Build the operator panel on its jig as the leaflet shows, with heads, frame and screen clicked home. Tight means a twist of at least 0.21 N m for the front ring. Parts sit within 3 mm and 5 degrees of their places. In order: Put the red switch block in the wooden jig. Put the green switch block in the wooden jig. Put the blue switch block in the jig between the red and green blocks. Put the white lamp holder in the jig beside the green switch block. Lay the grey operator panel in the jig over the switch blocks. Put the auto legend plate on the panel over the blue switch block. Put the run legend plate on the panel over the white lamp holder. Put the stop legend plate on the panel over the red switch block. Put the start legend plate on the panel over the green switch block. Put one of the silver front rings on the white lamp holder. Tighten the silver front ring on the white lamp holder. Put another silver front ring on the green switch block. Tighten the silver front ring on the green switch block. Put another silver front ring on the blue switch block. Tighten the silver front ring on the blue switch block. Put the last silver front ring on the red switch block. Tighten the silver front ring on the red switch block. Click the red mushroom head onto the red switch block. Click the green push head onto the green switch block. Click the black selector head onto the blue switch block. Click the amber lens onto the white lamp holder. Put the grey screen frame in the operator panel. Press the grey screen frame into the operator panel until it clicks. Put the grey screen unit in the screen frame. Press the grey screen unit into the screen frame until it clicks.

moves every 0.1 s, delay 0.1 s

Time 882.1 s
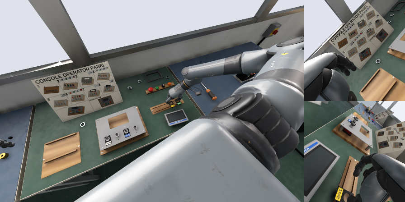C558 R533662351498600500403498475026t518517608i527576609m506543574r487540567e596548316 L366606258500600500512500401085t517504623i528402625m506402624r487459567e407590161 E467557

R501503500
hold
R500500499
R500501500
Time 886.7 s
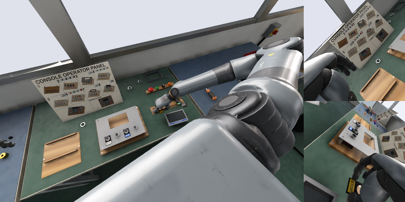C558 R510663332499600499403499476015t517524608i526567609m506545564r487542557e592551320 L366606258500600500512500401085t517504623i528402625m506402624r487459567e408590162 E467557

R457491465
R456491463
R456492463
R457493465500501501500
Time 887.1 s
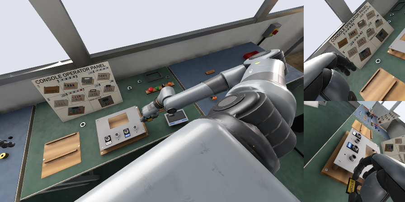C558 R491659316499600498403499477015t517524608i526567609m506545564r487542557e590561320 L366606258500600500512500401085t517504623i528402625m506402624r487459567e408590161 E467557

R461495469
R468498474
R479504483
R488509490500500500500
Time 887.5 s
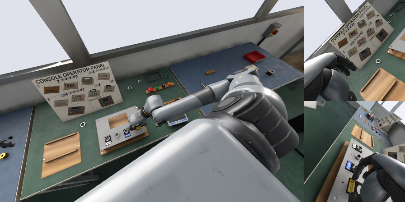C558 R475657303499600498403498478015t517524608i526567609m506545564r487542557e584578319 L366606258500600500512500401085t517504623i528402625m506402624r487459567e408590161 E467557

R495507495
R499503498
hold
hold
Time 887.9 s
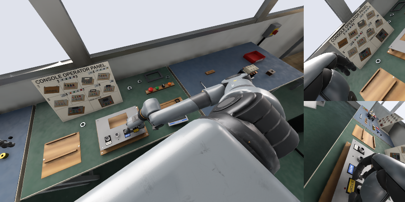C558 R473660301499600498403498478015t517524608i526567609m506545564r487542557e581583318 L366606258500600500512500401085t517504623i528402625m506402624r487459567e408590161 E467557

R501502499499500500500
R502503499498500501500
R501503499498500501500
R500503500
R499502500
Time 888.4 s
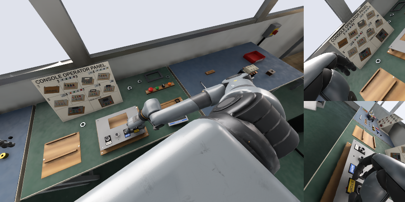C558 R474661301498600495403497478015t517524608i526567609m506545564r487542557e581583318 L366606258500600500512500401085t517504623i528402625m506402624r487459567e408590161 E467557

R499502501
R500503500
hold
R500501500
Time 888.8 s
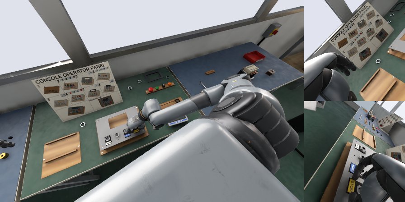C558 R473662301498600495403497478015t517524608i526567609m506545564r487542557e581583318 L366606258500600500512500401085t517504623i528402625m506402624r487459567e408590161 E467557

hold
R500500500
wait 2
R501501500501500499500
R501502500
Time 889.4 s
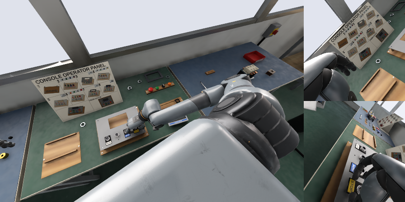C558 R473662301498600495403497478015t517524608i526567609m506545564r487542557e581583318 L366606258500600500512500401085t517504623i528402625m506402624r487459567e408590161 E467557

R500503500
R500503500
hold
R500502499
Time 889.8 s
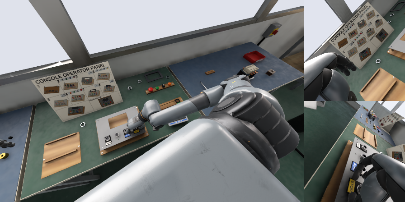C558 R474664301499600496403498478015t517524608i526567609m506545564r487542557e581584317 L366606258500600500512500401085t517504623i528402625m506402624r487459567e408590161 E467557

hold
hold
hold
Rt501502499i500496499r500501500
Rt499500500i500499500r500500501
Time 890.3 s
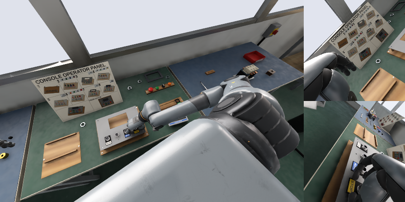C558 R473664301499600496403498478015t517524608i526567609m506545564r487542557e580585317 L366606258500600500512500401085t517504623i528402625m506402624r487459567e408590161 E467557

R501499501t500499500i500501500r500499500
Rt500498500i500502500
Rt500497500i500503500
Rt500499500i500503500m500499504r500500504
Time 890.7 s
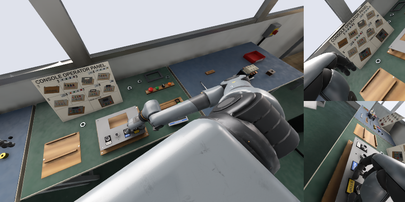C558 R474664301499600496403498478017t517522608i526568610m506545564r487541557e581584317 L366606258500600500512500401085t517504623i528402625m506402624r487459567e408590161 E467557

Ri500502499m500499507r500499505
Rm500499507r500500507
Rm500500506r500500506
Rm500501504r500500504
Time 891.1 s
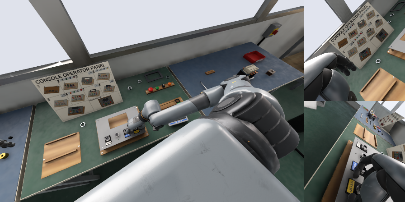C558 R474664301499600496403498478019t517522608i526570609m506543571r487541563e581584317 L366606258500600500512500401085t517504623i528402625m506402624r487459567e408590161 E467557

hold
Rm500500502r500500501
hold
R500497499
R500491499
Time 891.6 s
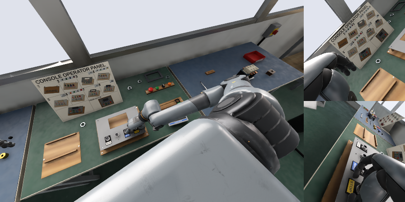C558 R474664301499600496403498478019t517522608i526570609m506544575r487541566e581584317 L366606258500600500512500401085t517504623i528402625m506402624r487459567e408590161 E467557

R503487503
R509485508
R519488516t500495499i500505500
R530493523500499500500
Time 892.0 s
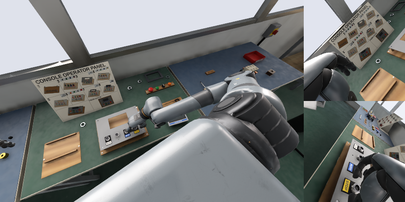C558 R477658303499600496403498478019t517522608i526571609m506543575r487541566e583580319 L366606258500600500512500401085t517504623i528402625m506402624r487459567e408590162 E467557

R538498528
R544502533501500500500t500499500
R545503536501500500500
R544504534
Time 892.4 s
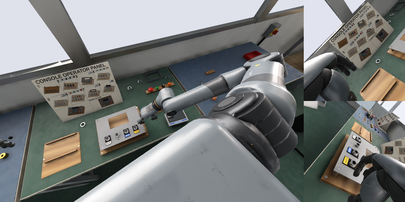C558 R491658314498600497403498477026t517517607i527575609m506543575r487541566e590563319 L366606258500600500512500401085t517504623i528402625m506402624r487459567e408590161 E467557

R542504533
R542505532501499499500e508481494
R543505532e510492490
R546505533e508493491
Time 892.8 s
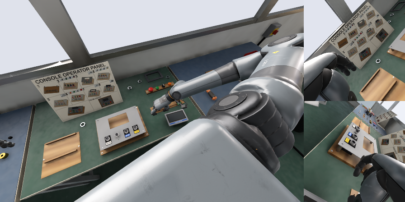C558 R513660331499600499403499476026t517517607i527575609m506543575r487541566e593548319 L366606258501600500512500401085t517504623i528402625m506402624r487459567e408589161 E467557

R546504535e505495494
R547505535500499500500e504501496 L500500500
R545505534e503504497
R541504531e501505499
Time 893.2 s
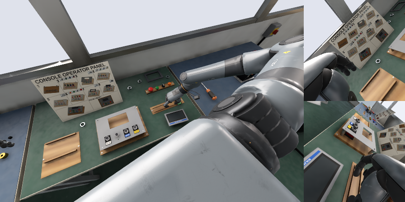C558 R533662346499600499403498476026t517517607i527575609m506543575r487541566e596547315 L366606258500600500512500401085t517504623i528402625m506402624r487459567e407590161 E467557

R535504526500500500500
R526503519
R517503513
R508501506
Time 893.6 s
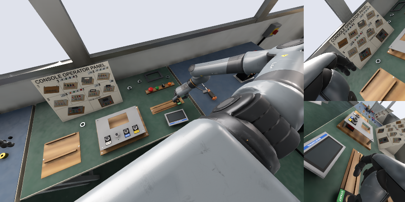C558 R545664356498600499403498476026t517517607i527575609m506543575r487541566e596549315 L366606258500600500512500401085t517504623i528402625m506402624r487459567e407590161 E467557

R503500502501500500500
hold
hold
R499508500
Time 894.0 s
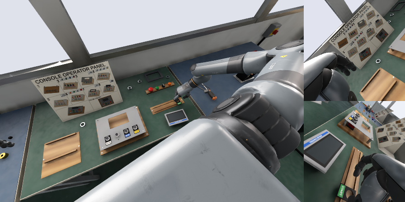C558 R548664358498600500403498476026t517517607i527575609m506543575r487541566e596550315 L366606258500600500512500401085t517504623i528402625m506402624r487459567e408590162 E467557

R499516501
R500522501
R500522501500499499500
R500517500
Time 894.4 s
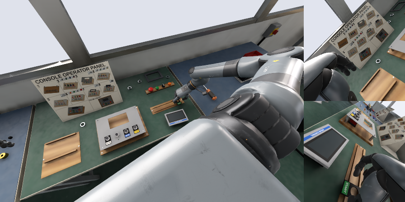C558 R547671358498600499403498475026t517517607i527575609m506543575r487541566e595555316 L366606258500600500512500401085t517504623i528402625m506402624r487459567e407590161 E467557

R500510500500500500500
R500505499
hold
R500500500
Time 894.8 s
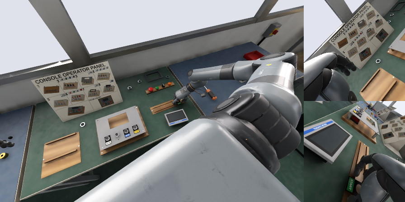C558 R547675358498600499403498475026t517517607i527575609m506543575r487541566e594560316 L366606258500600500512500401085t517504623i528402625m506402624r487459567e407590161 E467557

Rt500502500i500497500
Rt500505500i499495500
R500500500
Ri499495500
Rt500502500i499495500
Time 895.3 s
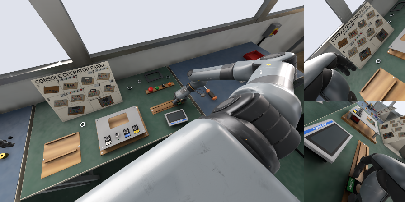C558 R547675358498600499403498475020t517521607i526571609m506543575r487541566e594560316 L366606258500600500512500401085t517504623i528402625m506402624r487459567e407590161 E467557

Rt500502500i499495500
Rt500502500i499495500
Rt500499500i500499500
Rt501502500i500498499m500500499r500500499
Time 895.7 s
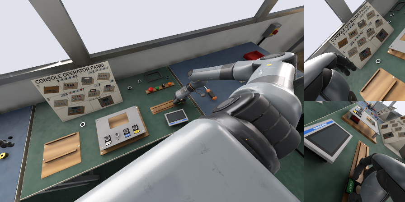C558 R547675358498600499403498475016t517523608i526566609m506543575r487541566e594560316 L366606258500600500512500401085t517504623i528402625m506402624r487459567e407590161 E467557

Rt501504499i500496498m500500497r500500497
hold
Rt500505498i499494497m500500497r500500497
Rm500500497r500500497
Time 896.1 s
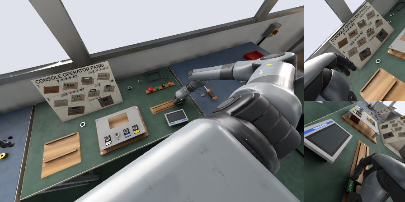C558 R547675358498600499403498475015t517524608i526566609m506544572r487541564e594560316 L366606258500600500512500401085t517504623i528402625m506402624r487459567e407590162 E467557

Rm500500497r500500497
Rm500500497r500500497
hold
Rm500500497r500501497
hold
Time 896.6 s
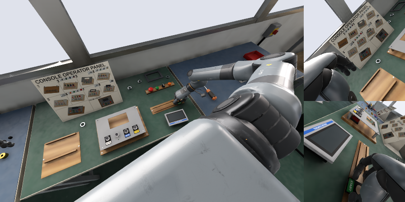C558 R547675358498600499403498475015t517524608i526566609m506544568r487541560e594560316 L366606258500600500512500401085t517504623i528402625m506402624r487459567e407590162 E467557

Rm500500497
Rr500501499
hold
Rm500501499r500501499
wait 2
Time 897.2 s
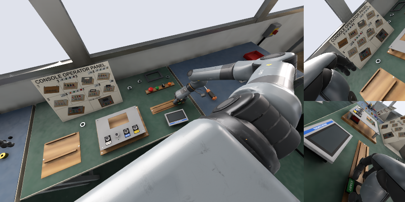C558 R547675358498600499403498475015t517524608i526567609m506544564r486543556e594560316 L366606258500600500512500401085t517504623i528402625m506402624r487459567e407590162 E467557

R500497500
R499493500
R498491499
R495491498
R486490496
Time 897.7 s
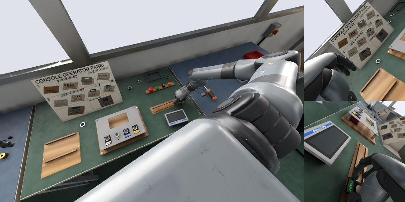C558 R547673358498600499403498475015t517524608i526566609m506545564r486543556e595558316 L366606258500600500512500401085t517504623i528402625m506402624r487459567e407590161 E467557

R475489493e497489505
R463489488
R452490484
R445492482
